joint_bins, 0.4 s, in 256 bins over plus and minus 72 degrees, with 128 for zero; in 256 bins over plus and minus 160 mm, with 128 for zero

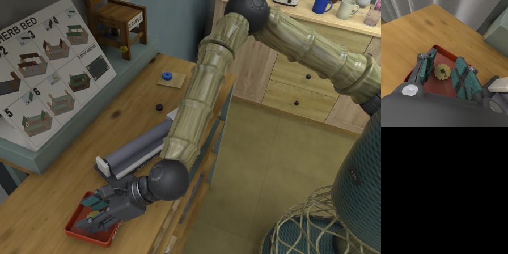R joints 115 9 60 93 58 58 97, 900 151 38, 78 6 -62, 7 -100 0, 46. Torso joints 468. Camera 710 479 686, -4 -70 -71, -100 -1 8

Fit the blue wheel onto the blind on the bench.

131 129 130 128 132 128 125 105 128
